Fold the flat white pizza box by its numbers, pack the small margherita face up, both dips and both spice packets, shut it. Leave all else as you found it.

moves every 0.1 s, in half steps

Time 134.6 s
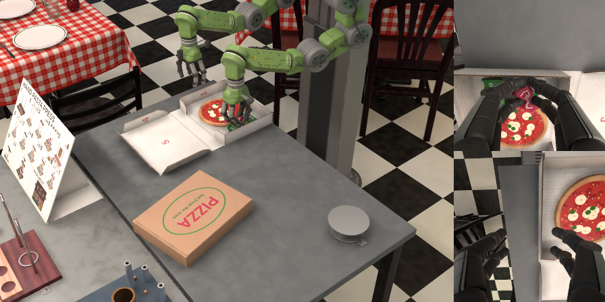C539 R459782710500600500558500419074t518455647i518545647m482545647r482455647e516742756 L501790649500600497419498441000t519503647i518488646m482486647r482511647e570745681

hold
hold
R498500498
R502500498t500497500i500502500m500503500r500498500 Lr500491497
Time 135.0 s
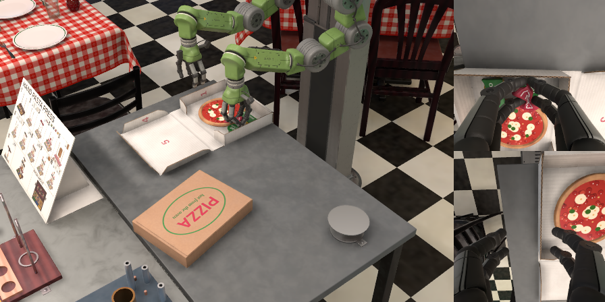C539 R459782709500600500558500419075t518455647i518545647m482545647r482455647e516742756 L501790649500600497419498441000t519503647i518488646m482486647r482511647e569745681

R523502495500500502500t500492500i500508500m500508500r500492500 L506536501t500501499i500506498m500503498r500498498
R552504491497500504500t500488500i500512500m500513500r500488500 Lt500518501i500489501m500489500r500513500
R582504490497500506500i500511500 L506534501t500529501i500476501m500478500r500524500
R605504489495500505500 L504530501t499529502i500472502m500478500r500525500
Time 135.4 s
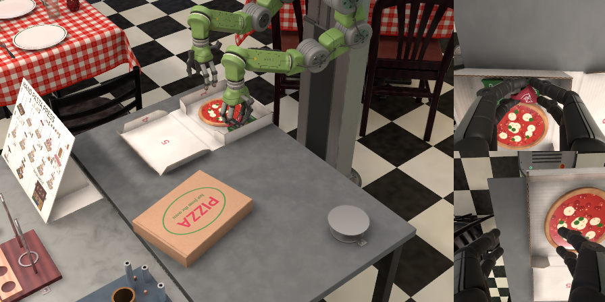C539 R469782709497600498558500419095t518444647i518555647m482556647r482445647e523745760 L502791649501600497419499441002t519507643i518488643m482477647r482521647e570745681

R615504488495498505500 L504524501t499532504i500467503m500481499
R617504487495498505500 Lt499537502i500465503m500490499r500508499
R615506488495498505500r500499500 L504522503t499536502i500466503m500498500r500502500
R615506488495500505500 L504520501t500532501i500468502m500502500
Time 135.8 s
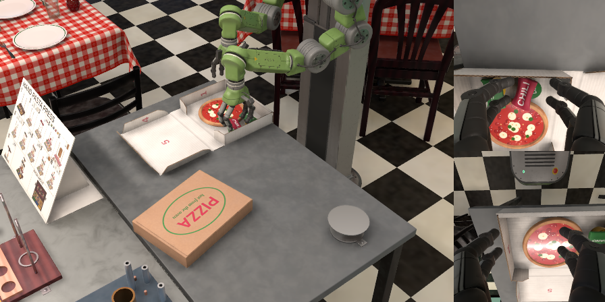C539 R496783707491599494559500419099t518443647i518558647m482558647r482443647e535750771 L502793650501600499419500442073t518547645i518459646m482460646r482538646e570745681

R615506488495500505500 L504504501t500514501i500478502
R617506489495500505500 L500466498502498502500t500489501i500514500m500510499r500489498
R606526493495498503500 L497450495500488502500t500470499i500540495m500525495r500473494
R586548494495498503500 L490444486500476500500t500461495i500553487m500538488r500461487
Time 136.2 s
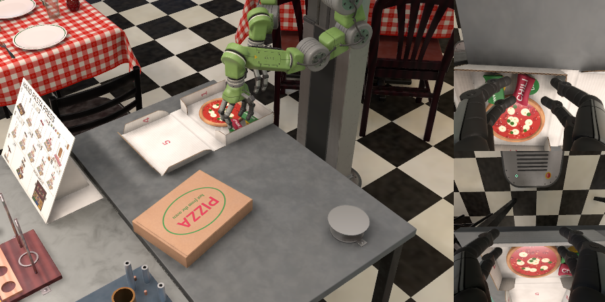C539 R518787705486599490559501419099t518443647i518558647m482558647r482442647e537754780 L501786649500600500422499437048t518535646i518471645m482475644r482523644e570743680

R542562490 L479456475500462500500t500500501i500498501m500493502r500509502
R500564484 L472478468502452500500t500508502i500483504m500482504r500521505
R482544483 L469494463500446500500t500509503i500480507m500480506r500522507
R482518485 L469498461500444500500t500503500i500489501m500488501r500512501
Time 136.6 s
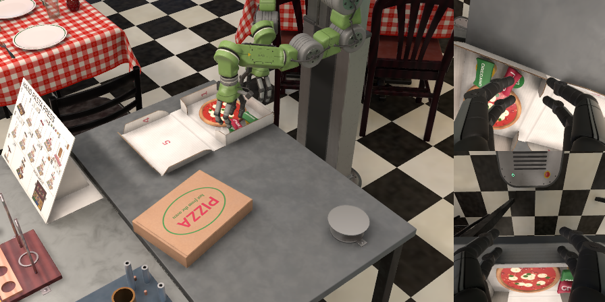C539 R518797702486598490559500419099t518443647i518558647m482558647r482442647e536761780 L495782642500600500449500414052t518535647i518467647m482468646r482533647e563736676

R485502490 L471498463500444500500t500502500i500495500m500494500r500506500
R485498492 L473498464500444502500
R487500492 L471498463498444502500
R491498493 L471500463498444500500
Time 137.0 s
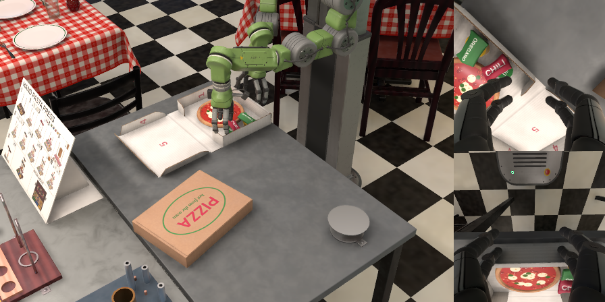C539 R515797699486598490559500419099t518443647i518558647m482558647r482442647e536761778 L489782634500600500487500401059t518537647i518463646m482463646r482538647e556732671

R494482501 L469498463500444500500
R494462511 L471498463500446502500
R483448520500500498500e504466503 L476498470498454502500e484492486
R470444526503500496500 L485498480498466502500
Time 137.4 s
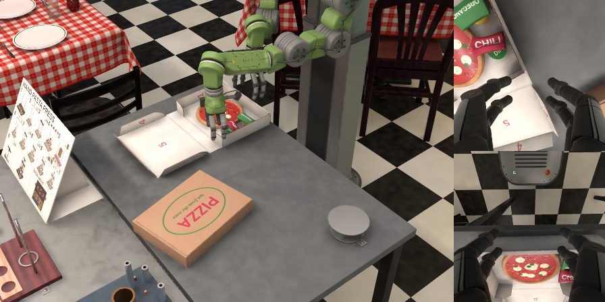C539 R512789702487599490559499419099t518443647i518558647m482558647r482442647e536758778 L483782626500600500523500403059t518537647i518462646m482462646r482538647e550729666

R464456525505500495500 L491498491498482502500
R465476521505500495500 L498500498500494500500
R476488511
hold
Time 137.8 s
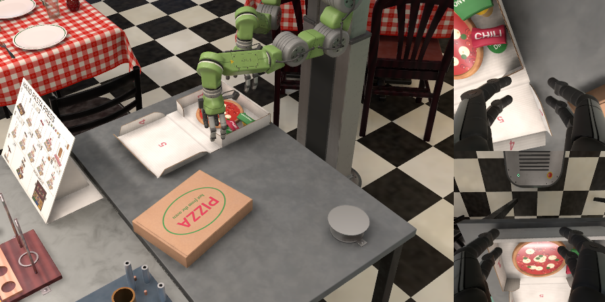C539 R506784705490599492559499419099t518443647i518558647m482558647r482442647e537753777 L482782625500600500528500404059t518537647i518462646m482462646r482538647e548728664

hold
hold
hold
R502500502
R503500505
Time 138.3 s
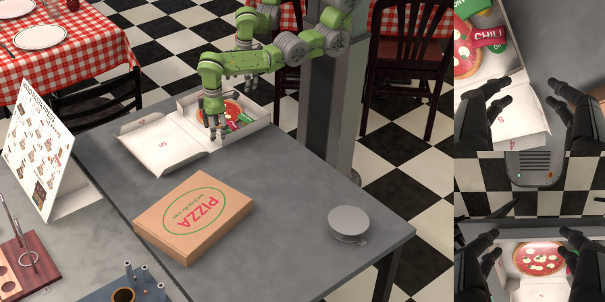C539 R506785705490599492559500419099t518443647i518558647m482558647r482442647e537752777 L482782625500600500528500404059t518537647i518462646m482462646r482538647e548728665

R505500505
hold
R502498502
hold
hold
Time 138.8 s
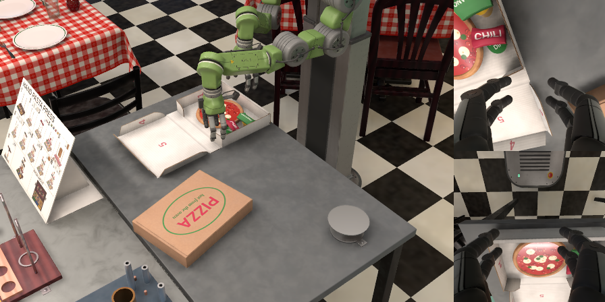C539 R507784706490599492559500419099t518443647i518558647m482558647r482442647e537752777 L482782625500600500528500404059t518537647i518462646m482462646r482538647e548728665

R502504502 L484500484499490508500t500495500i500505500m500505500r500495500
R499508504 L463502464500478516500t500489500i500510500m500510500r500489500
R497510504 L443502445502466525500t500488500i500512500m500512500r500488500
R495512503 L433502436504458531500t500493500i500508500m500508500r500492500
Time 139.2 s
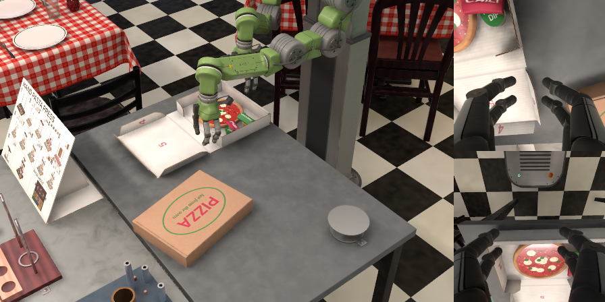C539 R506786706490599492559500420099t518443647i518558647m482558647r482442647e537753778 L473783617488599500544506410039t518527647i518472646m482471647r482528647e546728661

R495514505 L427502429505454533500t500493499i500511498m500511498r500489498
R497512506 L429510433507456533500t500498500i500501500m500501500r500498500
R497510506 L447538450506468527500t500496499i500505499m500505499r500494499
R497510504 L466566471504480517500t500487496i500517495m500517495r500482494
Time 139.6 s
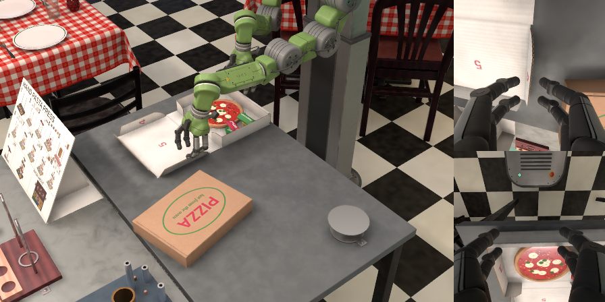C539 R505789707490599492559500419099t518443647i518558647m482558647r482442647e538755778 L460788605470595500564520425029t518523646i518477646m482477646r482522646e541727652

R499516504 L480568495501490508500t500498500i500503500m500503500r500496500
R502520502 L484552512t500503501i500497501m500497501r500504501
R502522502 L489534517i500491503m500491503
R503528505502500498500 L492522511
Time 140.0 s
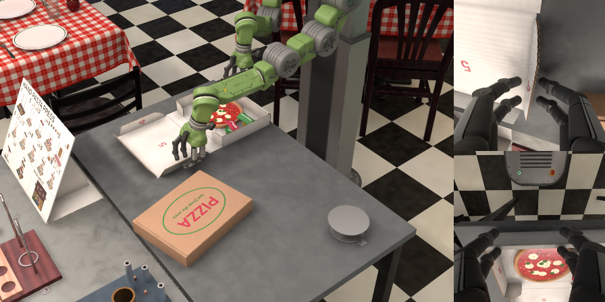C539 R505790707489599491559500419099t518443647i518558647m482558646r482441646e538756779 L457798606468595499565522427027t518522646i518479646m482479646r482520646e540731652

R501528504 L495512505
R503528505r500502501
hold
hold
Rr500503502
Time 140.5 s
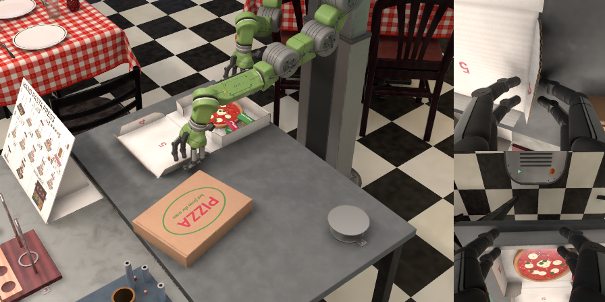C539 R505791706488599490559500419099t518443647i518558647m482557646r482440645e538757779 L457799607467594499565522427029t518523646i518478646m482477646r482523646e539731652

hold
Rm500501502r500504503
L498500498
hold
R501528506r500505502
Rm500502501
Rm500502501
Rm500502501r500505502 Lm500510499r500491499
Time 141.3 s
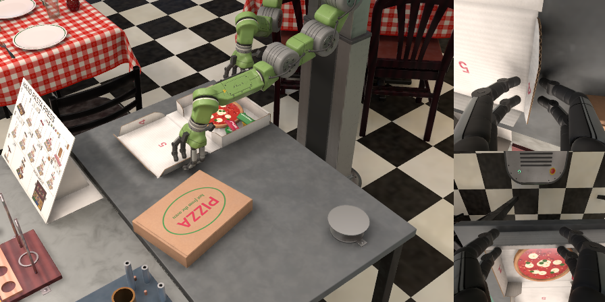C539 R505790707487599490559500419099t518443647i518558647m482558647r482441647e538757779 L457799607467594499565522427029t518523646i518478646m482477646r482523646e539731652

Lm500514495r500486495
Lm500514495r500486495
Rm500502501r500505502 Lm500514494r500486494
Lm500513493r500487493
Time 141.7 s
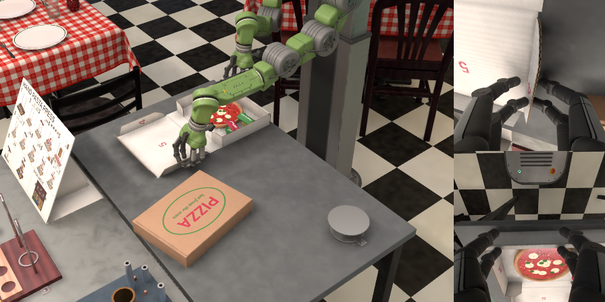C539 R505790707487599491559500419099t518443647i518558647m482558647r482441647e538757779 L457799607467594499565522427029t518523646i518478646m482493641r482509642e539731652

Rr500506502 Lm500513493r500487493
Lm500513493r500487493
Lm500513493r500487493
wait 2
Rr500506501 L504480503498500502500
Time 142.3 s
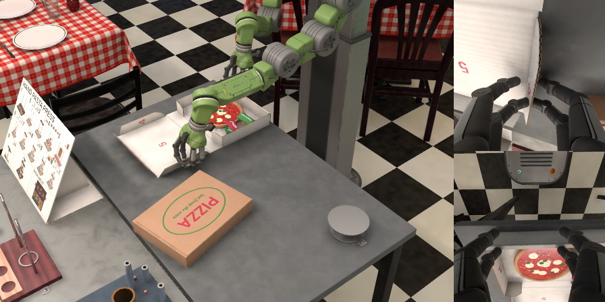C539 R505790707487599491559500419099t518443647i518558647m482558647r482441647e538757779 L457799607467594499565522427029t518523646i518478646m482494640r482508641e539731652

Rm500502500 L511458508497498504500
L522438515495498505500
Rr500506502 L529428522495500505500
Rr500506502 L536426528493500505500
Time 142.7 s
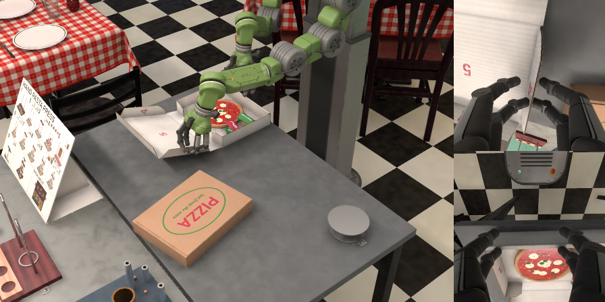C539 R505790707488599491559500420099t518443647i518558647m482559646r482442646e538757779 L461786610463593495565522427029t518523646i518478646m482494640r482508641e545733657

L542430530493500503500
L547436535492500503500
Rm500501501r500507502 L553442540490502503500
L558450543487502504500
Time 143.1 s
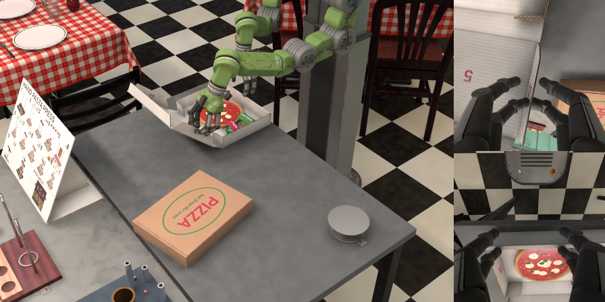C539 R505790707488599491560500420099t518443647i518558647m482559646r482442646e538757779 L471772618460591488564518425029t518523646i518478646m482494640r482508641e556735666

L562458545485502504500
Rm500501502r500507503 L564470550483502506500e571530555
Re500508498 L565478552483502506500e573544555
L569490554481502507500
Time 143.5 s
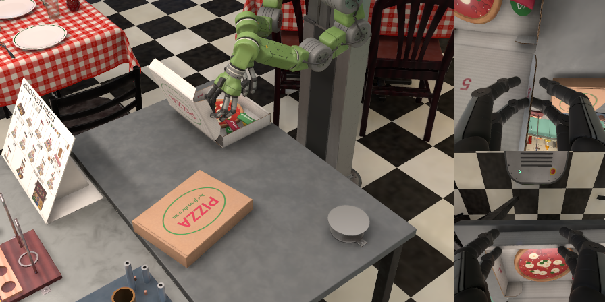C539 R505790707488599490560500420099t518443647i518558647m482558647r482442647e538757779 L485765628455586476562511422029t518523646i518478646m482494640r482509641e571742677

Rm500501501 L569500554478502509500
L569512556476502513500
L566524558475502517500
L563540556473502522500
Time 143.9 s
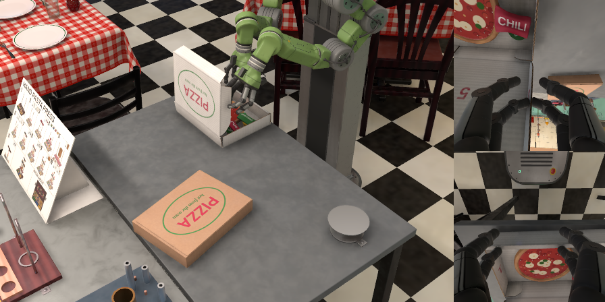C539 R505790707487599490560500420099t518443647i518558647m482558647r482442647e538757779 L499767639445574462560504420029t518523646i518478646m482495640r482509641e593750691

L557554553470500526500
L552570544467500534500
L545576535468500538500
L531562525478502529500
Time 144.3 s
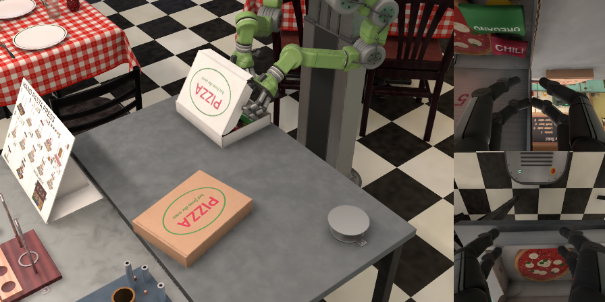C539 R505790707487599490560500420099t518443647i518558647m482558647r482442647e538757779 L509778647430549447560500420029t518523646i518477646m482495639r482509641e624754700

R501524504 L512538516488504514500
R497500510505500495500m500501500r500507501 L501520506495502505500
R487476522502496498500
R458466551495488509500m500499500
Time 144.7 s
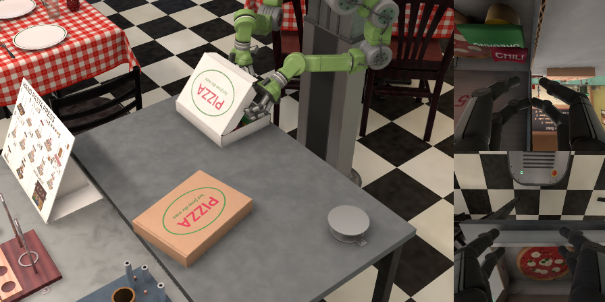C539 R503787710487599491562500421099t518443647i518558647m482559647r482448648e539756780 L510780648428543446559500420029t518523646i518477646m482495639r482509641e630754700

R434472581491480519500r500497500
R419484597490474525500r500494499
R412488594492468529500
R397484570497456536500
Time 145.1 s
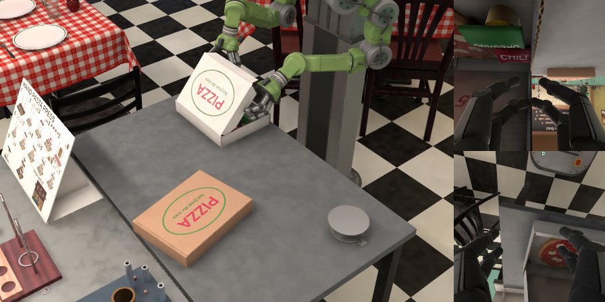C539 R488784726476595481574505433099t518442647i518558647m482559647r482444647e551756788 L510780649428543446559500420029t518523646i518477646m482495639r482509641e630754700

R387478540502442541500
R402466510514428542500
R429454488525418540500
R464442471534412533500e447500472
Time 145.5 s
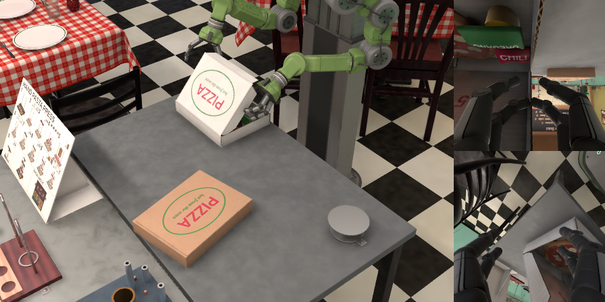C539 R467775729462588471592535485099t518442647i518558647m482559647r482442647e551757781 L510780649428544446559500420029t518523646i518477646m482495639r482509641e630754700

R492438458538412528500
R517442440539416524500
R538452423536426519500
R558472407523452511500
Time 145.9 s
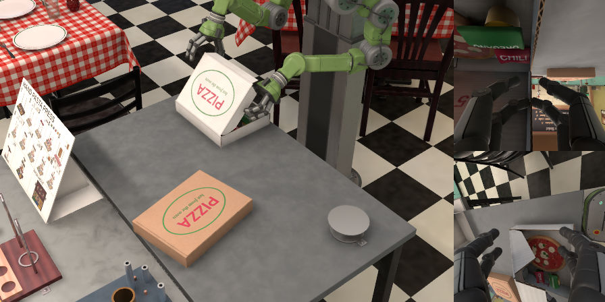C539 R472764715464589474577545545099t518442647i518558647m482559647r482442647e541752777 L510780649428543446559500420029t518523646i518477646m482495639r482509641e630754700

R573492399511476506500
R581506399504488501500
R583512405502492498500e480492473
R571516425502496498500e487492478
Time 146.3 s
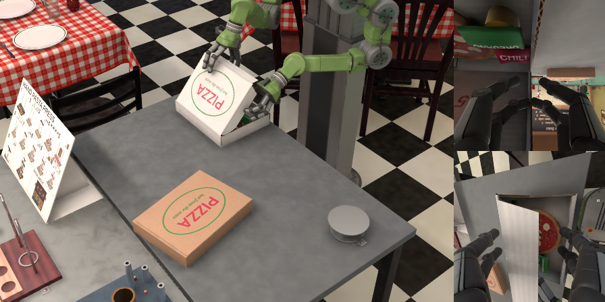C539 R487765697465590475572544553099t518442647i518558647m482559647r482442647e536750772 L510780649428544446559500420029t518523646i518477646m482495639r482509641e630754700

R558518452501498496500
R533514479
R511506494
Rr500501500
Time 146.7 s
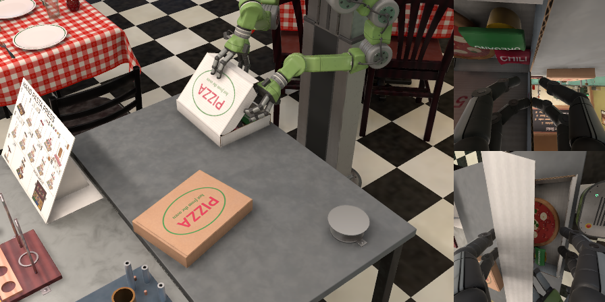C539 R495767691466591475573542554100t518442647i518558647m482559647r482441647e535749770 L510781648428544447559500420029t518523646i518477646m482495639r482509641e630753700

hold
R500500502500500500500
Lm500506497r500493497
Rr500502500 Lm500501500r500499500
Lt500501500i500499500m500499500r500501500
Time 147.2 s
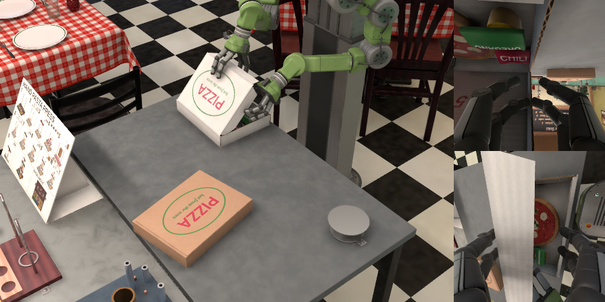C539 R495767691466591475573542554100t518442647i518558647m482559647r482441647e535749770 L510781648428544447559500420029t518523646i518477646m482495640r482510642e630753700

Lt500502500i500498500m500498500r500501500
Lt500503500i500497500m500498500r500502500
Rt500500499 Lt500504500i500496500m500497500r500502500
Rr500502500 Lm500496501r500504500
Lt500501500m500493502r500506501
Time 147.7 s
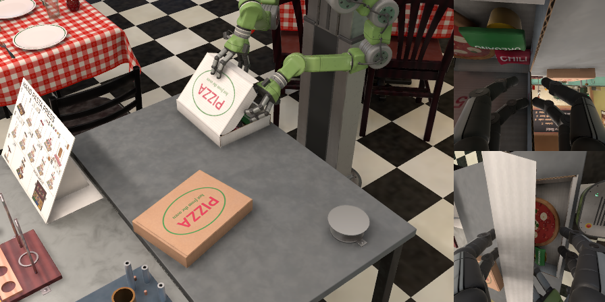C539 R495767691466591475573542554100t518442646i518558647m482559647r482442646e535749770 L510781648428544447559500420036t518527646i518474646m482492640r482512642e630753700

Lm500487504r500510503
Rt500500501 Li500499500m500486505r500511504
L505500505t500501500m500487504r500509503
L517502511503500496500m500491503r500506502e515500496
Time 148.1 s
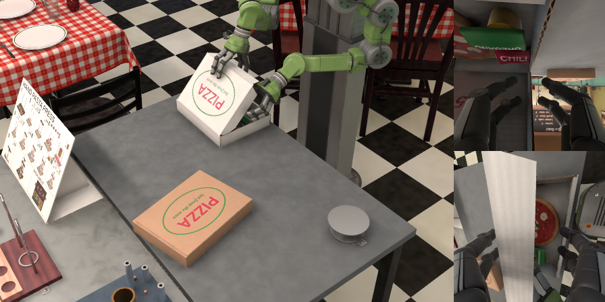C539 R495767691466591475573542554100t518442647i518558647m482559647r482442646e535749770 L510781649428544447559500420039t518527646i518473646m482478645r482524645e630753699

L530504518505498493500
R502502502 L542504528507498491500r500502501
R502500502500500498500r500502501 L548504531508498489500
L546506529508498489500m500499500r500501500
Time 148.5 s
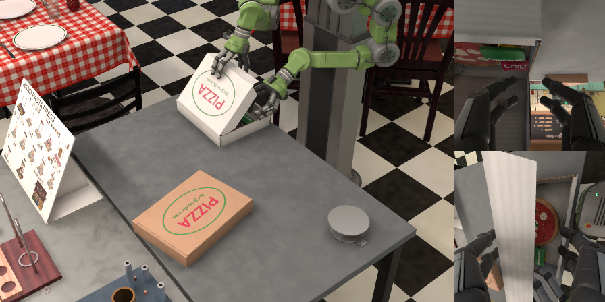C539 R495767691466591475573542554100t518441647i518558647m482559647r482442646e535750770 L518782654431551448560500420040t518528646i518472646m482473646r482527647e637750697

L545502509507494491500
R500502500 L550498475509486491500
R502502500502500500500 L561496444510476489500
L572494424512468488500
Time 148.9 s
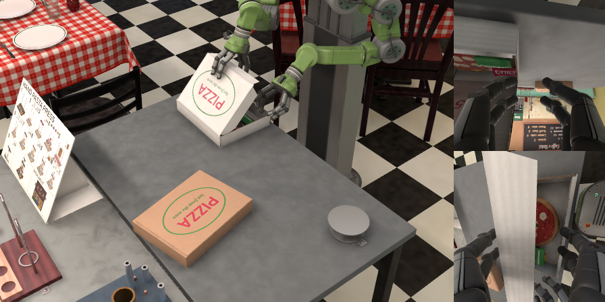C539 R495768691467591475573542554100t518441647i518558647m482559647r482442647e535750770 L529782650440559446568501426040t518528646i518472646m482472646r482528646e641749703

R500500502500500498500 L551492412517470480500
R500500502500500498500 L505486408527478470500
R502502502503500496500 L456484413536492463500e310558430
R506506503505500493500 L422482424540504461500
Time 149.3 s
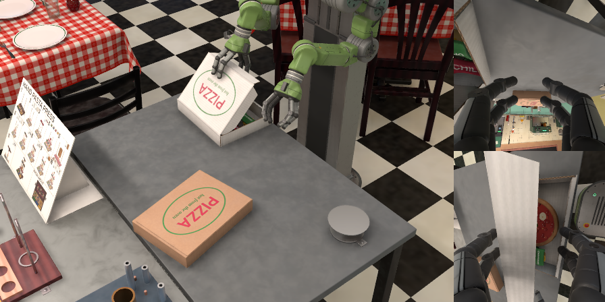C539 R496767692468591476574540554100t518442647i518558647m482559647r482442647e535749770 L533781632461577450578499438040t518528646i518472646m482472646r482528646e615756709

R511510506508500489500r500503500 L409480434540510463500
R515516510510500487500 L411482443537512465500
R518518515510500485500 L414482451535512467500
R522522517512500484500 L404488468530512472500
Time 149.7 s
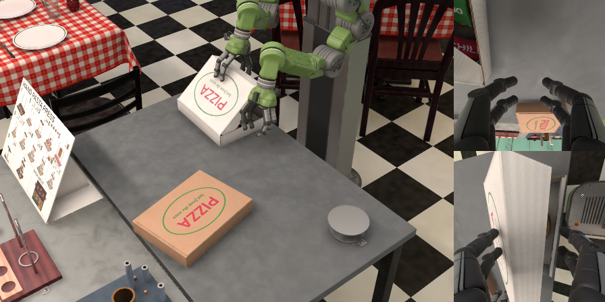C539 R498770693475595482577531556100t518442647i518558647m482559647r482443647e535747770 L515778620480595476573498431040t518528646i518472646m482472646r482528646e580750681

R523524520513500482500 L389494486525514479500
R522526517515500480500 L382502507516514486500
R518524515515500480500r500501501e494492489 L381508523509514491500
R511522510515500480500e491492478 L382514533505514495500
